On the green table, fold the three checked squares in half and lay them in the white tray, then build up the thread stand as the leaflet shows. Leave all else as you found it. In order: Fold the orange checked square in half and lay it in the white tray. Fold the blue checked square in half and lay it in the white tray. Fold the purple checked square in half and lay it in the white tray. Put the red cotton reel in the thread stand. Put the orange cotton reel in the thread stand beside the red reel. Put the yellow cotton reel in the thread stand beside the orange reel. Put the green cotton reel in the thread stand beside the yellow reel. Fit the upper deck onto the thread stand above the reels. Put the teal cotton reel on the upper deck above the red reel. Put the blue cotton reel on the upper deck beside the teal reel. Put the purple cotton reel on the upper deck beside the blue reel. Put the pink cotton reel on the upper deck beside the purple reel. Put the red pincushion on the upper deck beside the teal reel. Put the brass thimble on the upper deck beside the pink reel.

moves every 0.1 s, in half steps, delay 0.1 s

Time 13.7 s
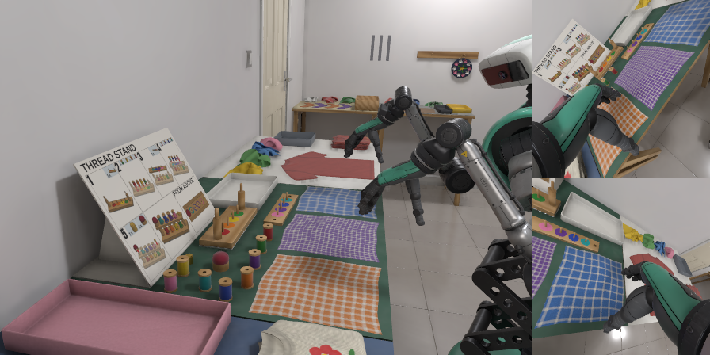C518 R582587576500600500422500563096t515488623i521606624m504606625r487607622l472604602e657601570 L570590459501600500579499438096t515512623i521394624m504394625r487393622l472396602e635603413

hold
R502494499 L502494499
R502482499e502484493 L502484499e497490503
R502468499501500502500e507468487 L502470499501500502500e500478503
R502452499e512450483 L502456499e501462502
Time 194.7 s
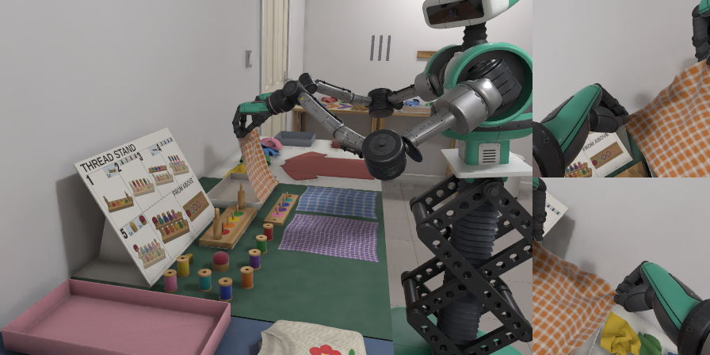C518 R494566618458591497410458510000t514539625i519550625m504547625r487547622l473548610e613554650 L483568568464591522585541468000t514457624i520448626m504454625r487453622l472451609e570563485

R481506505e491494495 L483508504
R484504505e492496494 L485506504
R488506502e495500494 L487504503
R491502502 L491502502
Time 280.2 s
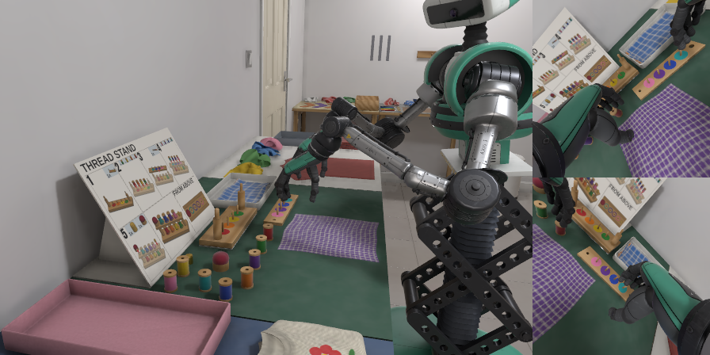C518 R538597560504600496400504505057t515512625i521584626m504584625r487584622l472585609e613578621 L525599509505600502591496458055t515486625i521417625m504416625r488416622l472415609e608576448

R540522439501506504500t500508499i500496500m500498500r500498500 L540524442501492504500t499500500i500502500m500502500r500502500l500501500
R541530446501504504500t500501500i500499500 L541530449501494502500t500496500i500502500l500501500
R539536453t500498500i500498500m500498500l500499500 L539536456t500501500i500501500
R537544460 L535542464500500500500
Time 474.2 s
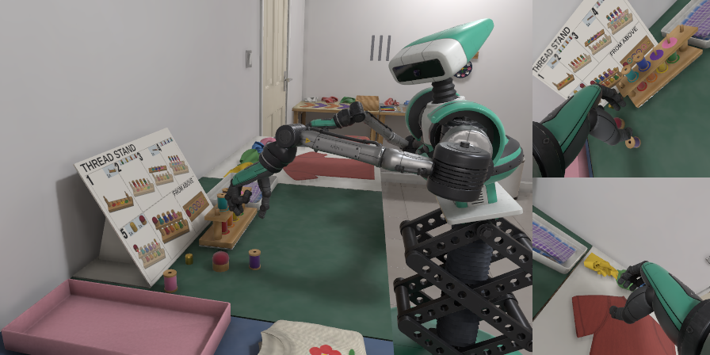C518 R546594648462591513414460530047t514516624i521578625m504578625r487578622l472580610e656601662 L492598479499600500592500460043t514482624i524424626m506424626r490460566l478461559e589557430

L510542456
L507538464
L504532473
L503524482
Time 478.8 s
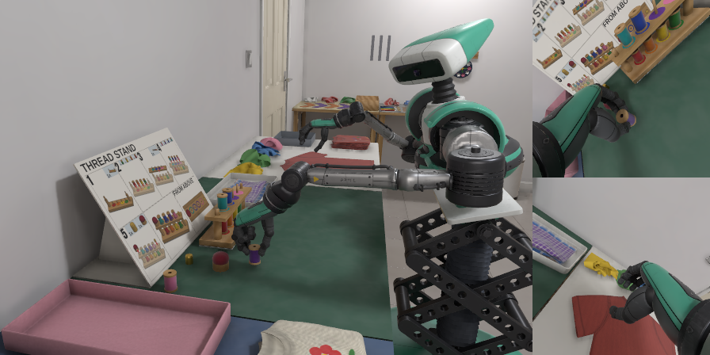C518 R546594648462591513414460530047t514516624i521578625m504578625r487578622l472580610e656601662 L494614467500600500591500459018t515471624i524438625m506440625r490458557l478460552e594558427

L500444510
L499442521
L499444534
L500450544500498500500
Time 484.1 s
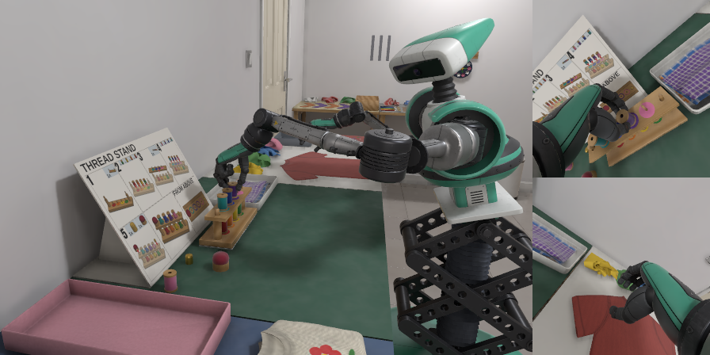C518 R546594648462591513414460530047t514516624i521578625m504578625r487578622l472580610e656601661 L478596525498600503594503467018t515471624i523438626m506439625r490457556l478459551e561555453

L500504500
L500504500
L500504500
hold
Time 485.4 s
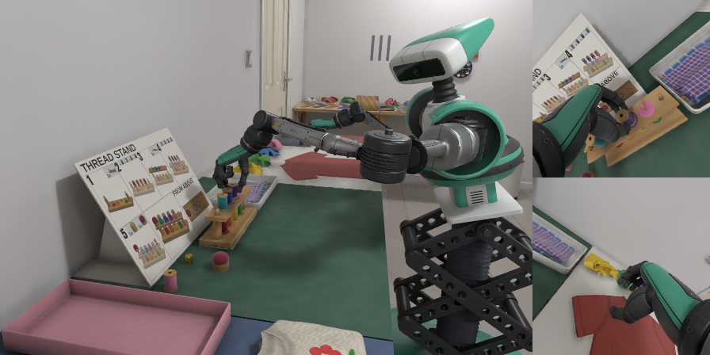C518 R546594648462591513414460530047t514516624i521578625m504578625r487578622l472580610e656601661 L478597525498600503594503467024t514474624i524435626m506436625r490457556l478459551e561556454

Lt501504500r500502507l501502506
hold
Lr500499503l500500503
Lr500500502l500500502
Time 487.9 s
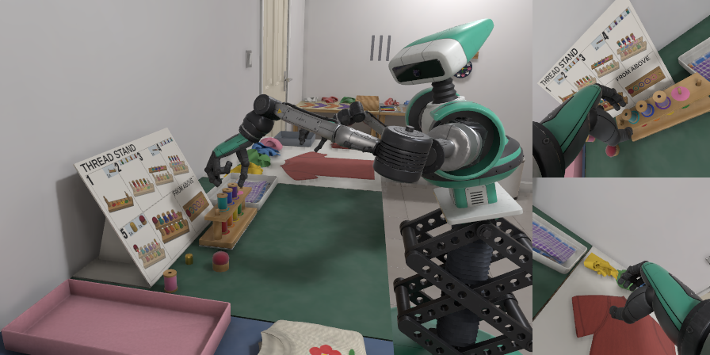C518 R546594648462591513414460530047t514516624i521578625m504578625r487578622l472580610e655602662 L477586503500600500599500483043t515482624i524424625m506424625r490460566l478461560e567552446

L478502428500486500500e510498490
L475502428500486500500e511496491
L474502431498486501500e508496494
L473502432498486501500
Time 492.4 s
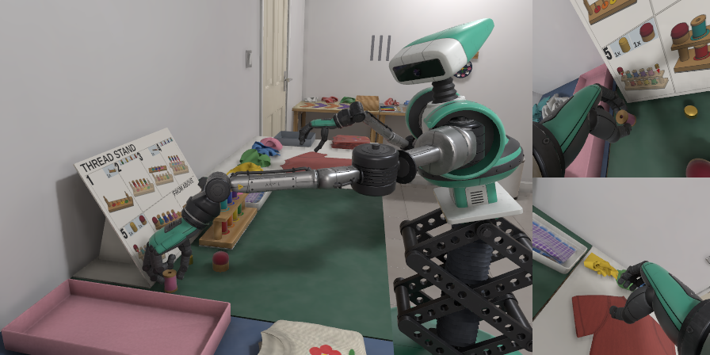C518 R546594648462591513414460530047t514516624i521578625m504578625r487578622l472580610e656601661 L450619443500600499598500519023t515474624i524437626m506437626r490460566l478461560e558564459

Lt500490498i499504499m500504498r500500499l501500498
Lt502480494i499508497m499508496r500500497l501500497
Lt503473491i498512495m499512494
Lt503475492r500500497l501500497
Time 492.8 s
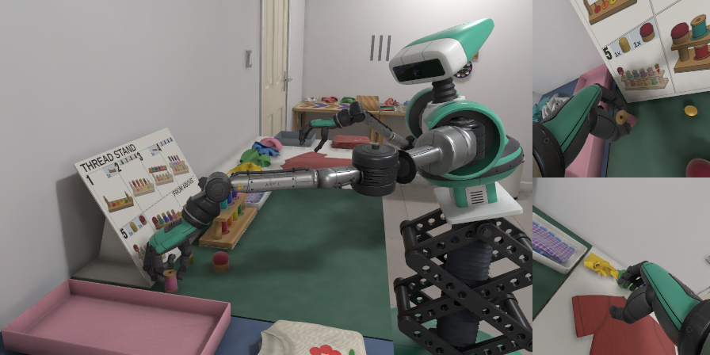C518 R546594648462591513414460530047t514516624i521578625m504578625r487578622l472580610e656601661 L450619443500600499598500519020t515473624i524439625m506438625r490460565l479461559e558564459

Lt502475492i498512496m499513495r500500497
Ll501500497
Lr500500497
Lm500513494l500500498
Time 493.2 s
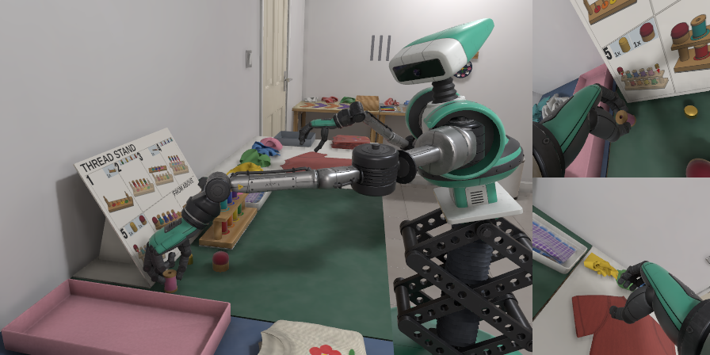C518 R546594648462591513414460530047t514516624i521578625m504578625r487578622l472580610e656601661 L450619443500600499598500519018t515472624i524439625m505438625r490460561l479461555e558564459

Lr500499497l500500498
hold
hold
L501492502r499499499l500499499
L501484502e502486493
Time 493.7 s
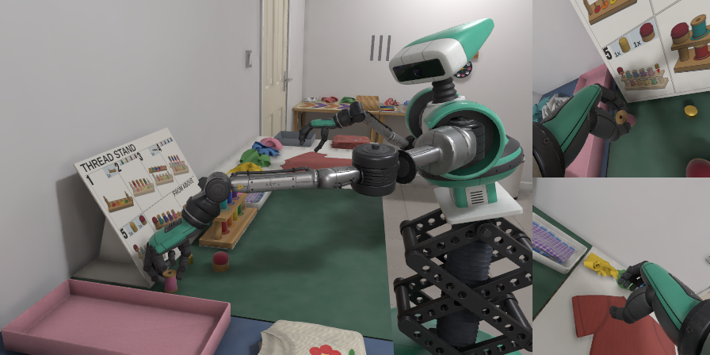C518 R546594648462591513414460530047t514516624i521578625m504578625r487578622l472580610e656601661 L450619443500600499598500519018t515472624i524440625m506438625r491460558l479461553e558564459

L500474500
L500468500r500499499l500499499
L501462502
L504456502
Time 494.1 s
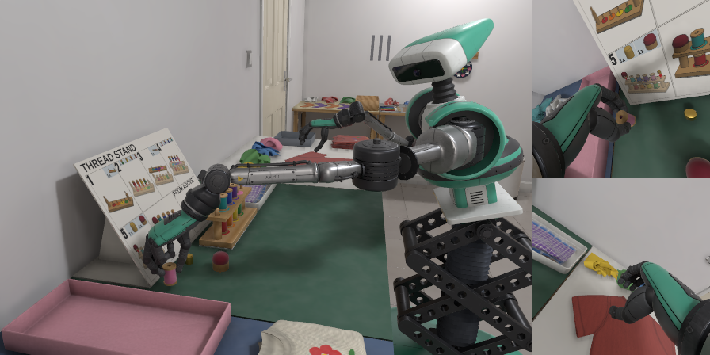C518 R546594648462591513414460530047t514516624i521578625m504578625r487578622l472580610e656601662 L450613444500600499598500519018t515472624i524440625m506438625r490459557l478459551e558561458

L515450506r500498499l500499499
L525446515
L533450525500504500500
L537458532502510499500
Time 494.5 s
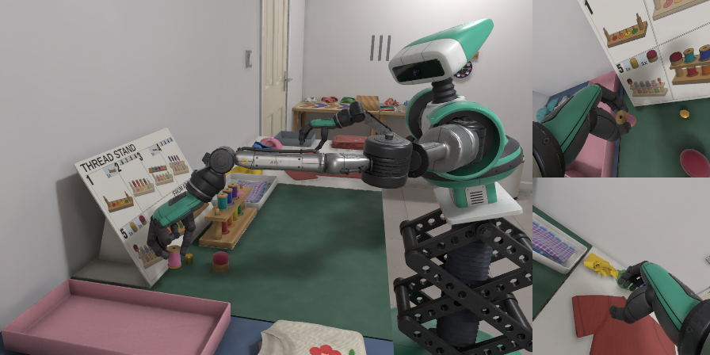C518 R546594648462591513414460530047t514516624i521578625m504578625r487578622l472580610e655601662 L453604446499600499598501519018t515472624i524440625m506438625r490457556l478458550e561558453

L537466539500518497500
L538472544500524497500
L539476548502526499500
L542478548502526499500
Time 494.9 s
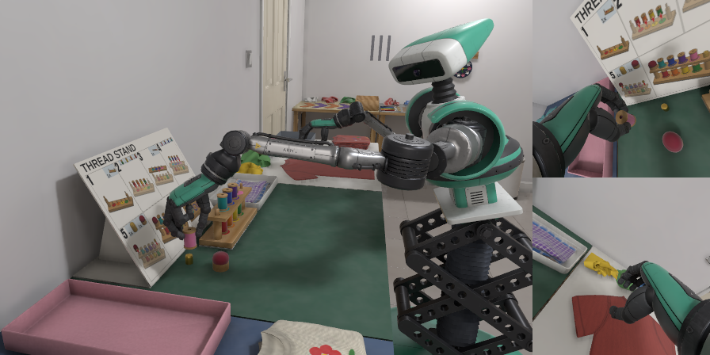C518 R546594648462592513414460530047t514516624i521578625m504578625r487578622l472580610e656601662 L460597454500600499600500507018t515472624i524440625m506438625r490457555l478458550e568556445

L546482553500526497500
L545482556500526497500
L545484559500526500500e526492479
L545486556502526499500
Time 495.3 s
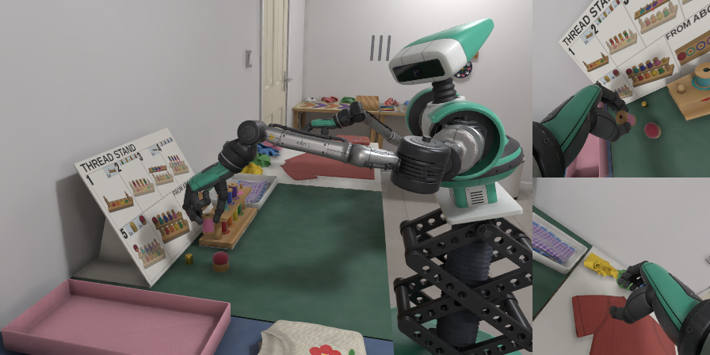C518 R546594648462591513414460530047t514516624i521578625m504578625r487578622l472580610e656601662 L469593464500600499599499489018t515472624i524440625m506438625r490457555l478458550e574556440

L547486557502526499500
L545486556500526497500
L544488557500520497500
L541488557502514499500
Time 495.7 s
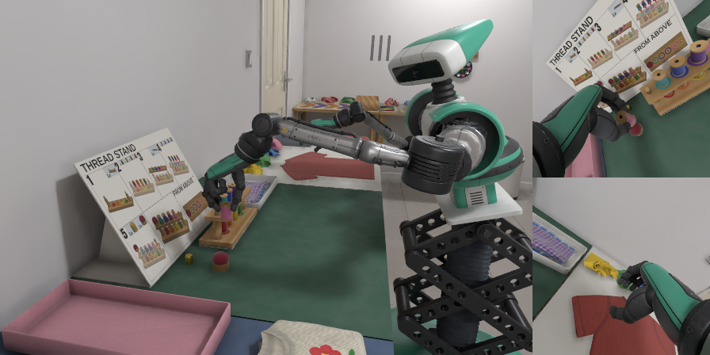C518 R546594648462591513414460530047t514516624i521578625m504578625r487578622l472580610e655602662 L478591475501600499596499472018t515472624i524440625m506438625r490457555l478458550e578555436

L536488561
L533488563
L530488571
L525488572
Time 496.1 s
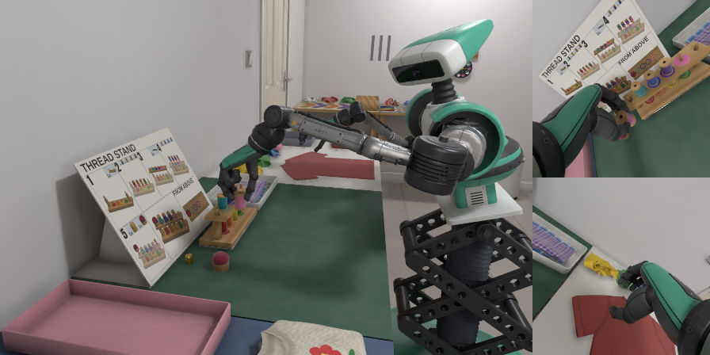C518 R546594648462591513414460530047t514516624i521578625m504578625r487578622l472580610e655602662 L485588488500600499595499468018t515472624i524440625m506438625r490457555l478458550e579555435

L522490575
L519492574499502498500e477486519
L515494573e475490520
L511494571e470490527
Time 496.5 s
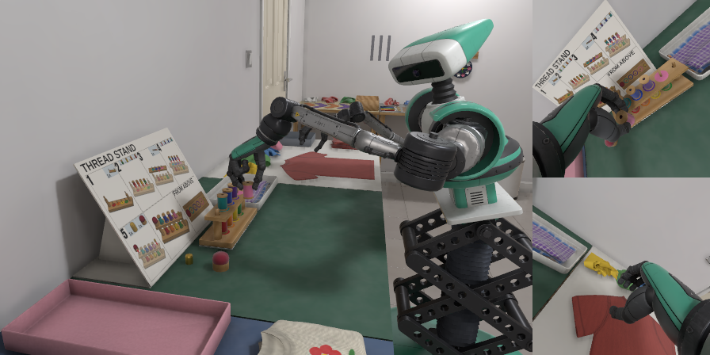C518 R546594648462591513414460530047t514516624i521578625m504578625r487578622l472580610e655602662 L490586503501600499595499468018t515472624i524440625m506438625r490457555l478458550e575554438

L508500571e467496529
L502496573
L498500577
L491496577501500502500
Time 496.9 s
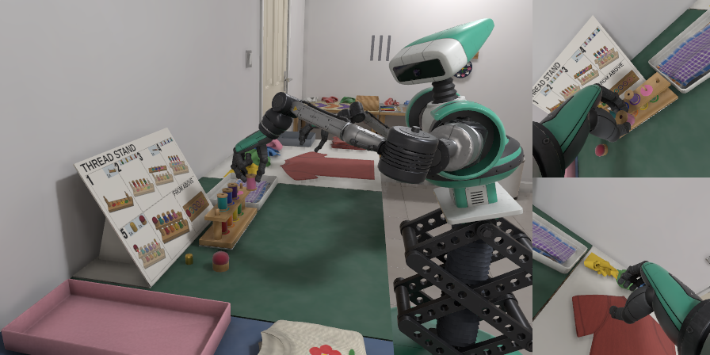C518 R546594648462592513414460530047t514516624i521578625m504578625r487578622l472580610e656601661 L491586517501600499595498467018t515472624i524440625m506438625r490457555l478458550e569552444

L486498571
L480498560
L474500544
L472502533
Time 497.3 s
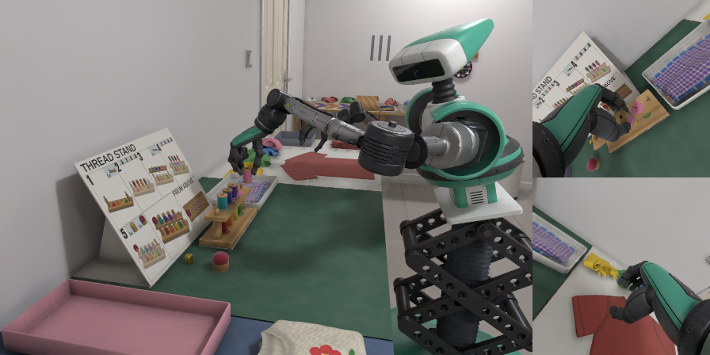C518 R546594648462591513414460530047t514516624i521578625m504578625r487578622l472580610e656601662 L487586531501600499595499468018t515472624i524440625m506438625r490457555l478458550e561551454

L474506521e485494525
L475510517
L479510512
L484508508
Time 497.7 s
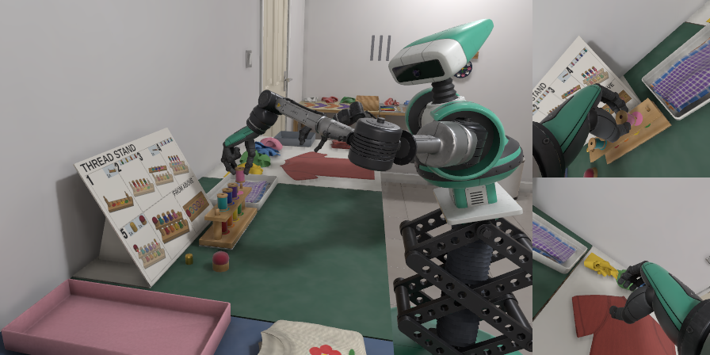C518 R546594648462591513414460530047t514516624i521578625m504578625r487578622l472580610e655602662 L482587536501600499595499467018t515472624i524440625m506438625r490457555l478458550e557551460

L490504503
hold
L500500500
hold
hold
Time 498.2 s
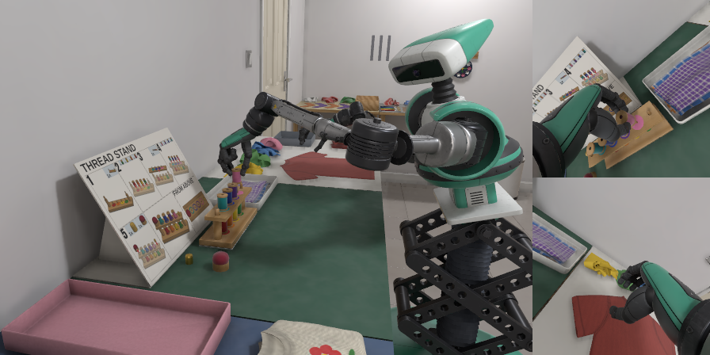C518 R546594648462591513414460530047t514516624i521578625m504578625r487578622l472580610e655602662 L480588536501600499595499467018t515472624i524440625m506438625r490457555l478458550e556551462

hold
L503502500
L503504500
hold
L500502500
L500502500
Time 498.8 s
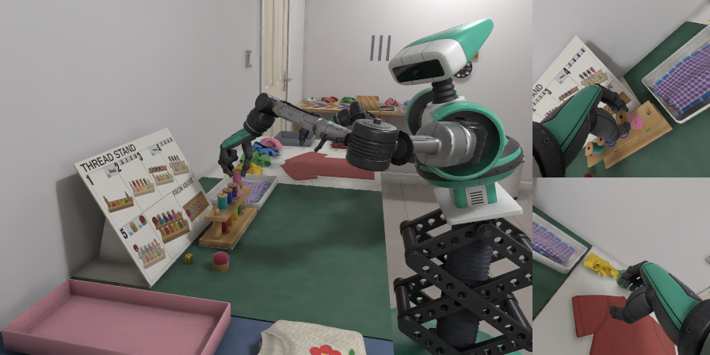C518 R546594648462591513414460530047t514516624i521578625m504578625r487578622l472580610e655602662 L481589536501600499595499467018t515472624i524440625m506438625r490457555l478458550e556551462

L500504500
L500504500
L500504500
L500504500
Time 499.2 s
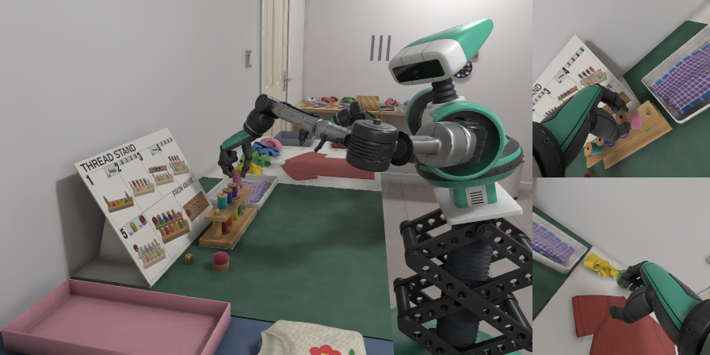C518 R546594648462591513414460530047t514516624i521578625m504578625r487578622l472580610e655602662 L480590536501600499595499467018t515472624i524440625m506438625r490457555l478458550e556552462

L500504500
L502506499
L502508499
L500510500
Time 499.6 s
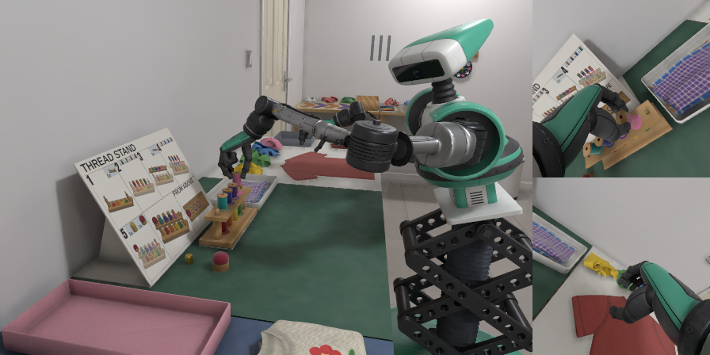C518 R546594648462591513414460530047t514516624i521578625m504578625r487578622l472580610e655602662 L480591536501600499595499467018t515472624i524440625m506438625r490457555l478458550e556552462

L500508500
L500508500
L502508499
L500510500
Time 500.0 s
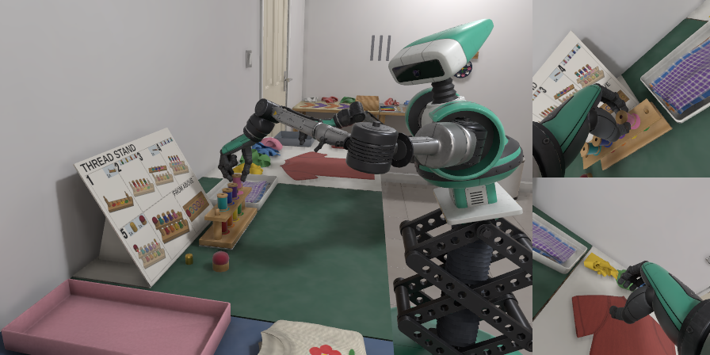C518 R546594648462591513414460530047t514516624i521578625m504578625r487578622l472580610e655602662 L480593536501600499595499467018t515472624i524440625m506438625r490457555l478458550e556553461

L500510500
L500510500
L500508500
hold
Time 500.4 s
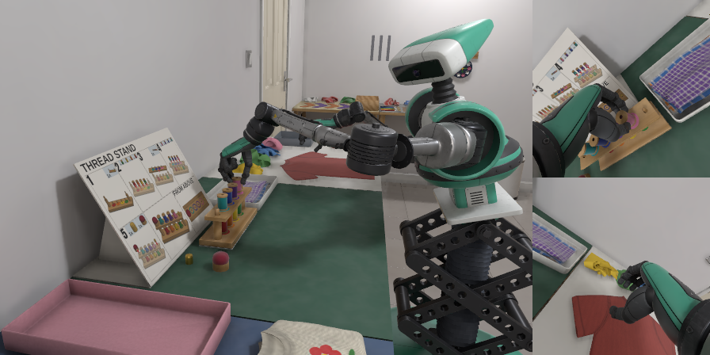C518 R546594648462591513414460530047t514516624i521578625m504578625r487578622l472580610e655602662 L480595536501600499595499467018t515472624i524440625m506438625r490457555l478458550e556554461

L500502500
L502502499
L502504499
L500504500
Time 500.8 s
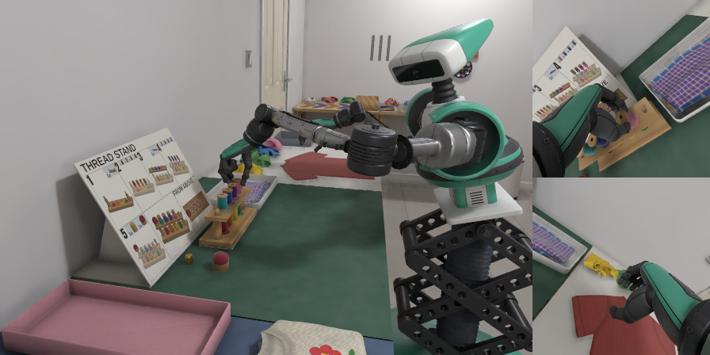C518 R546594648462591513414460530047t514516624i521578625m504578625r487578622l472580610e655602662 L480596536501600499595499467018t515472624i524440625m506438625r490457555l478458550e556554461

L500504500
L500504500
Lt503474491i497512496m500513494
hold
L500500500
hold
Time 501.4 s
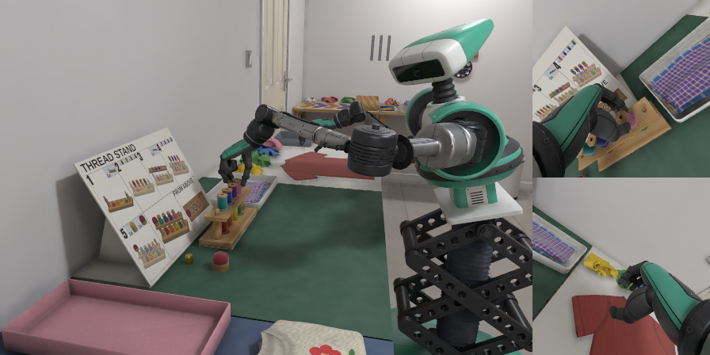C518 R546594648462591513414460530047t514516624i521578625m504578625r487578622l472580610e655602662 L480596536500600499595499467018t515472624i523440625m506439625r490457555l478458550e556554461

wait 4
Lt501485496i499507498m500507497
Lt500499500i500501500m500501500
Lt500501500i500499500m500499500
Lt500501500i500498500m500499500
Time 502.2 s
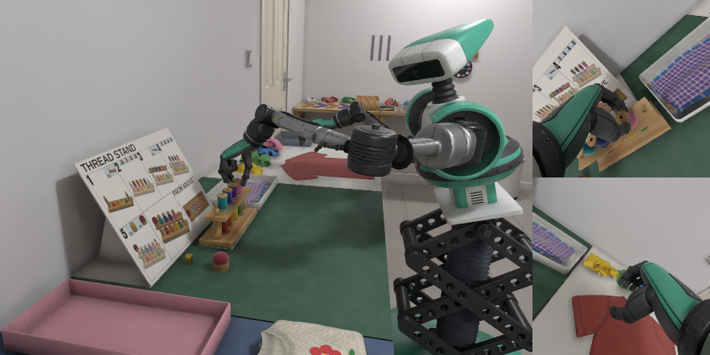C518 R546594648462591513414460530047t514516624i521578625m504578625r487578622l472580610e655602662 L480596536501600499595499467020t515473625i523439626m506438625r490457555l478458550e556554461

Lt500501500i500498500m500498500
Lt500502500i500497500m500497500
Lt500507500i500491500m500490500r500501502l500501501
Li500490500r500502506l501502505
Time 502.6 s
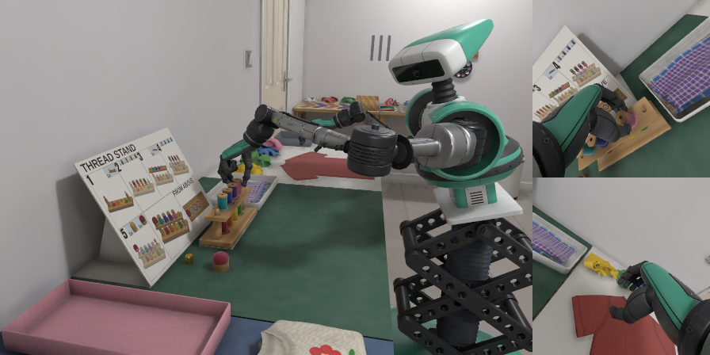C518 R546594648462591513414460530047t514516624i521578625m504578625r487578622l472580610e655602662 L480597536501600499595499467024t515475625i523437626m506436626r490457555l478458550e556554461

Lt500503500r500502504l500502504
Lr500503504l501501506
Li501499500r500502504
Ll501500504
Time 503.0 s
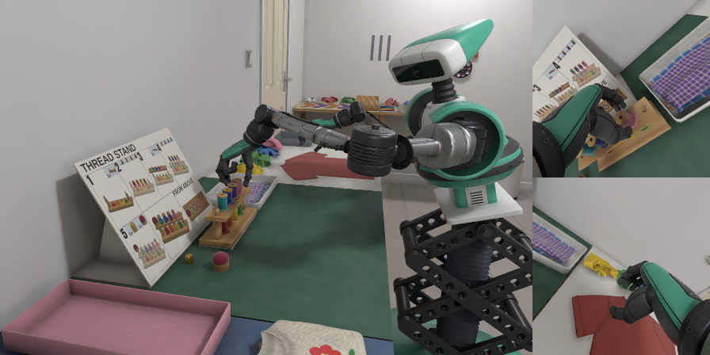C518 R546594648462591513414460530047t514516624i521578625m504578625r487578622l472580610e655602662 L480597536501600499595499467039t515480625i523427626m506427626r490459561l478460555e556554461

Ll500500502
Lr500500502
hold
hold
L502490499r500499501
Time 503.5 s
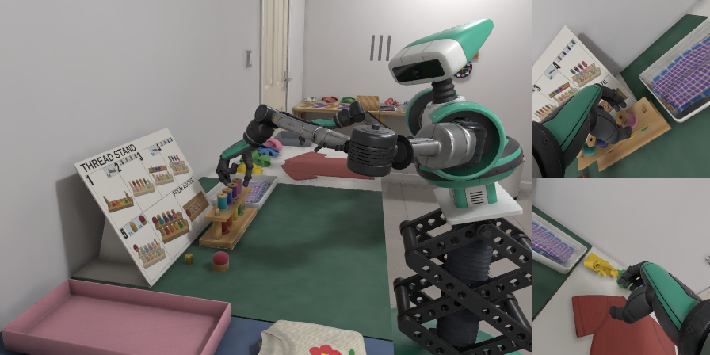C518 R546594648462591513414460530047t514516624i521578625m504578625r487578622l472580610e655602662 L480596536501600499595499467039t515480625i524427626m506427626r490461565l478461559e556554461

L502478499
L500468500
L500464500t500502500i500498500m500498500
L505466491500498500500
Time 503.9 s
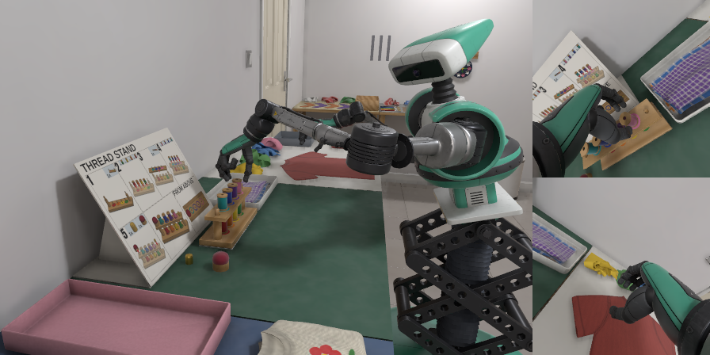C518 R546594648462591513414460530047t514516624i521578625m504578625r487578622l472580610e655602662 L480592536501600499595499468039t515480625i524426626m506427626r490460566l478461559e556553461

L511468476500496500500
L516476451501494502500t500503500i500497500m500497500
L519484435501494502500t500502500i500499500m500498500
L516494428t500503500i500497500m500497500
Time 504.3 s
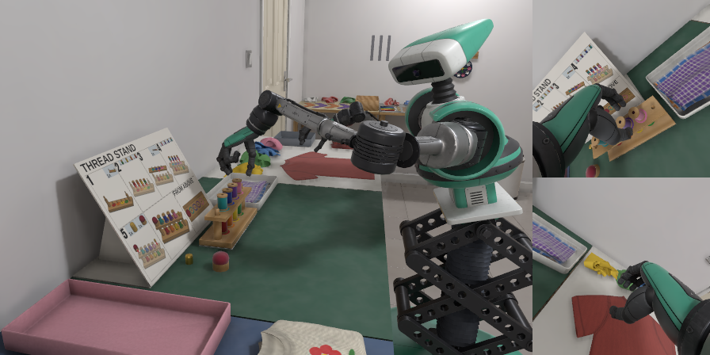C518 R546594648462591513414460530047t514516624i521578625m504578625r487578622l472580610e655602662 L483586530500600500596500470044t515483625i524423626m506423626r490460566l478461559e558552458

L512498429i500499500m500499500
L504504429500498500500i500498500m500498500
L502506429500496500500t500502500i500498500e532498463
L500508428
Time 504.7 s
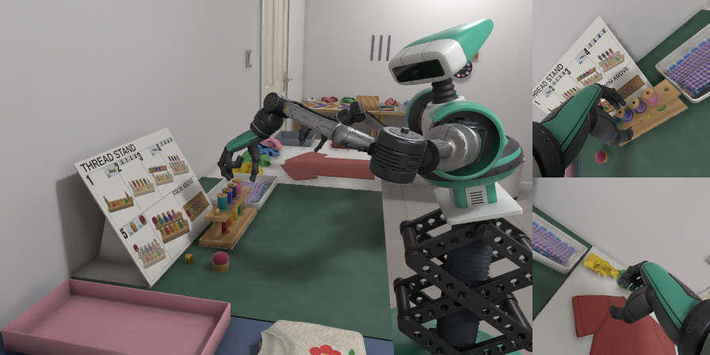C518 R546594648462591513414460530047t514516624i521578625m504578625r487578622l472580610e655602662 L484587516499600500596501472049t515485625i524422626m506421626r490460566l478461559e565553448

L498506424499498498500i500498500m500499500
L493512425500498497500
L490512428502496499500t500501500m500498500
L490512431
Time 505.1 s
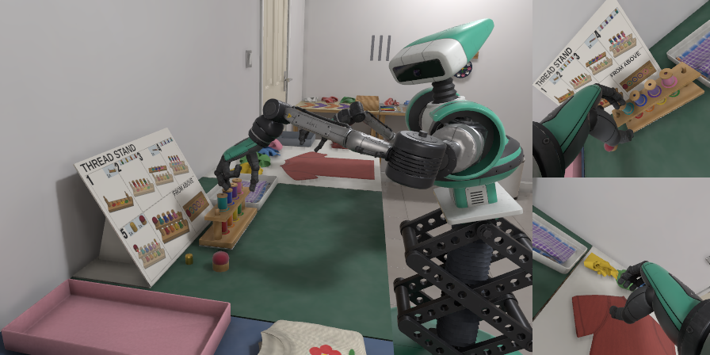C518 R546594648462591513414460530047t514516624i521578625m504578625r487578622l472580610e656601662 L484588501500600500597500474052t515486625i524420626m506420626r490460566l478461559e572554441

L490512431500498500500t500502500i500499500
L487516433498498501500
L485520435
L484526439
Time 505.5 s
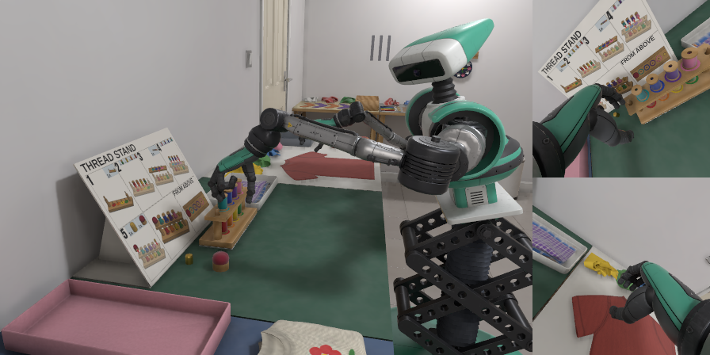C518 R546594648462591513414460530047t514516624i521578625m504578625r487578622l472580610e656601662 L481591487500600500597500476054t515488625i524419626m506419626r490460566l478461559e577555437

L481530438i500499500m500499500
L480538441
L482542443
L485544453
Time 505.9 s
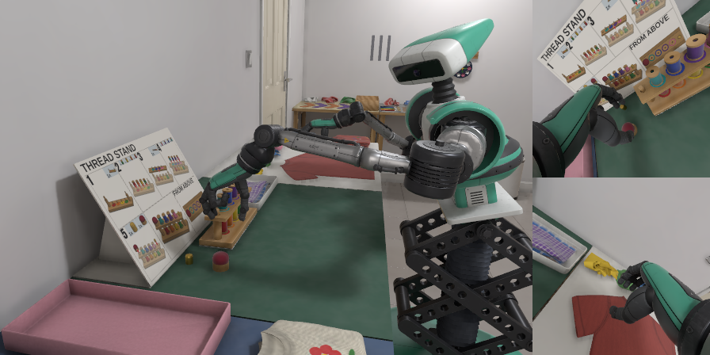C518 R546594648462591513414460530047t514516624i521578625m504578625r487578622l472580610e656601662 L478598475500600500597500476055t515488625i524418626m506418626r490460566l478461559e579557436

L487542465
L490540475
L492534481
L496528488
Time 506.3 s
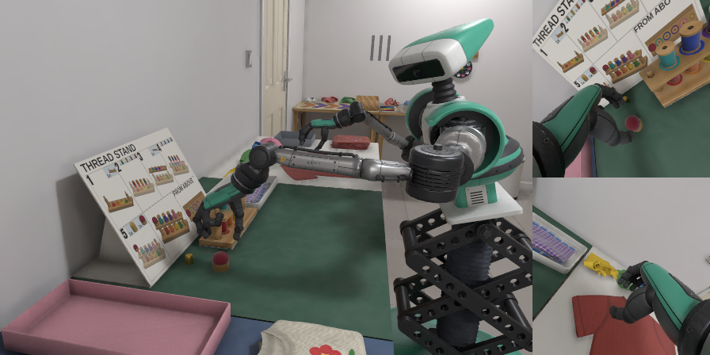C518 R546594648462591513414460530047t514516624i521578625m504578625r487578622l472580610e656601662 L475607468500600500597500476055t515488625i524418626m506418626r490460566l478461559e579559435

L497522493
hold
L500504497
hold
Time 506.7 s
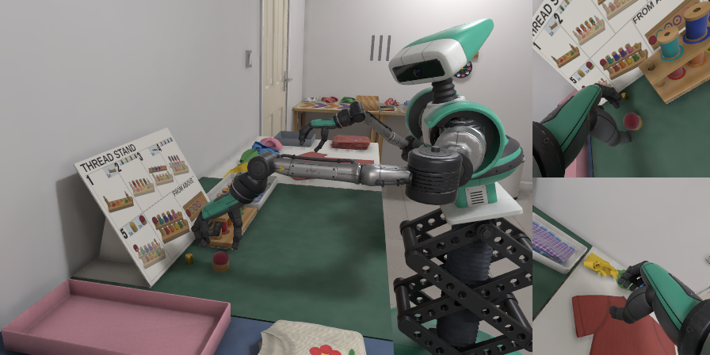C518 R546594648462591513414460530047t514516624i521578625m504578625r487578622l472580610e656601662 L474611466500600500597500476055t515488625i524418626m506418626r490460566l478461559e579560436

hold
hold
L498514501
L497530500i500501500m500501500e497498503
L499540498
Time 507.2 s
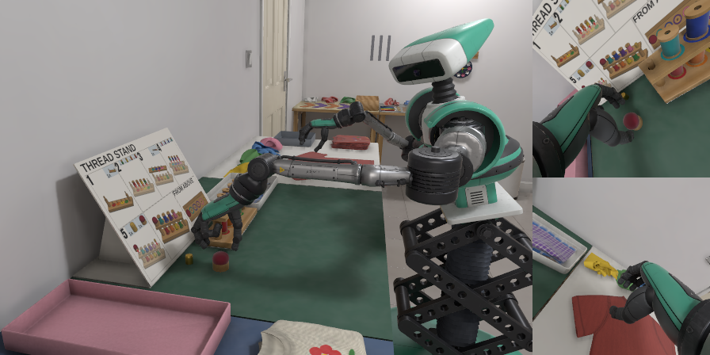C518 R546594648462591513414460530047t514516624i521578625m504578625r487578622l472580610e655601662 L474612466500600500597500476055t515488625i524418626m506418626r490460566l478461559e579560436

L499536498500498500500
L502540499t501495499i499502499m500503499r500500499
L500538500t500499500i500501500m500501500r499500500
L500524500
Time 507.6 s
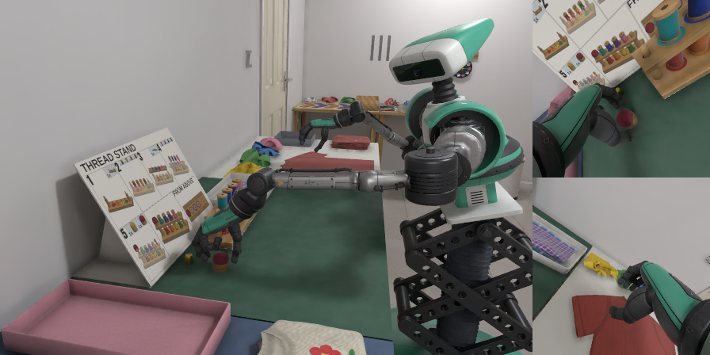C518 R546594648462591513414460530047t514516624i521578625m504578625r487578622l472580610e656601661 L474620466500600500597500477051t515486624i524420625m506420625r490460566l478461559e578561436

Lt500501500r500500501
hold
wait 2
Lt500497500i500503500m500503500
Lt500495500i500505500m500505500
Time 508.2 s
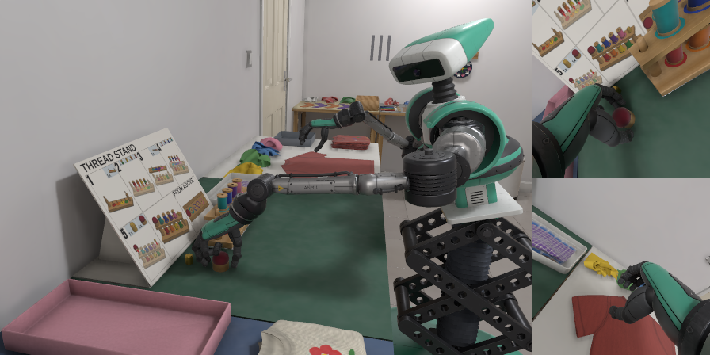C518 R546594648462591513414460530047t514516624i521578625m504578625r487578622l472580610e656601661 L474623466500600500597500476052t515486624i524420626m506420626r490460566l478461559e578562436

Lt500495500i500505500m500505500
Lt500496500i500506500m500506500
Lt500496500i500506500m500506500
Lt500496500i500506500m500506500
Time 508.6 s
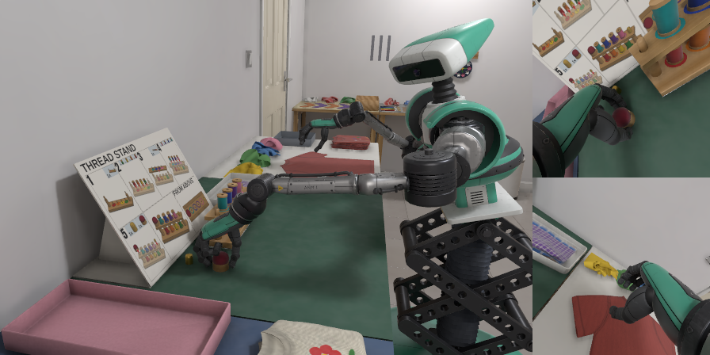C518 R546594648462591513414460530047t514516624i521578625m504578625r487578622l472580610e656601661 L474622466500600500597500476040t515481624i524427626m506427626r490460566l478461559e578562436

Lt500496500i500506500m500506500
Lt500496500i500506500m500506500
Lt500501500i500507500m500501500
Lt501492498i499504498m500504498r500500499
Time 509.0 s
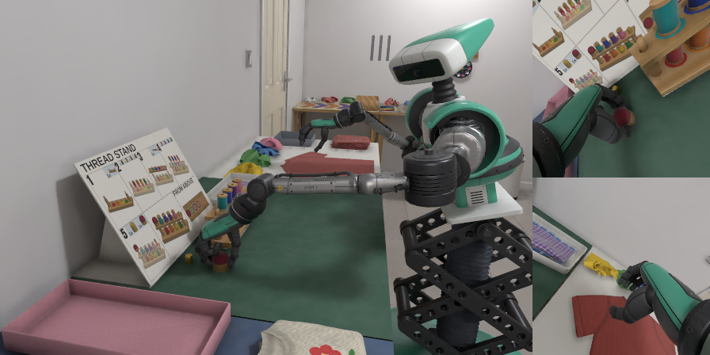C518 R546594648462591513414460530047t514516624i521578625m504578625r487578622l472580610e656601661 L474622466500600500597500476032t515479625i524433626m506432626r490460566l478461559e578562436

Lt501482496i498507498m500507497r500500497l501500498
Lt502478494i498507497m500508496
Lt501483496i499507498m500506497r500500497l501500497
Lt501485497i499508498m500507498r500500497
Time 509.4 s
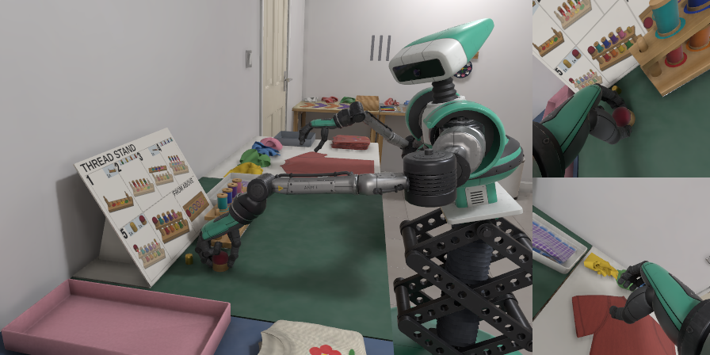C518 R546594648462591513414460530047t514516624i521578625m504578625r487578622l472580610e656601661 L474622466500600500597500476029t515477624i524433626m506433625r490460564l479460557e578562436

Lt501485497r500500497l500500498
Li499509498m499508498r500500497l500500498
Lt502484496m499508497r500500497l500499498
Lt502483496l500499498
